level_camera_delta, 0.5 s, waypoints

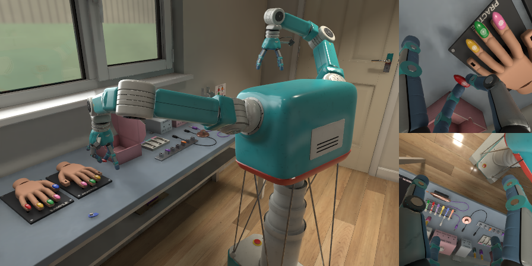R 328 188 1310, 0 100 0, -82 0 -57, 126, tips 0 -73 123, 72 0 123, 0 72 123, -72 0 123. L -358 473 908, -11 99 8, -59 0 -81, 7, tips 0 10 123, 83 0 118, 0 -11 123, -88 0 115. Base. Camera 560, 0 37 93, 100 0 0

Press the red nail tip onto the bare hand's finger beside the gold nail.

R500500500 L481516493500500500493t500496498i500500499m500506497r500500500 B500500500
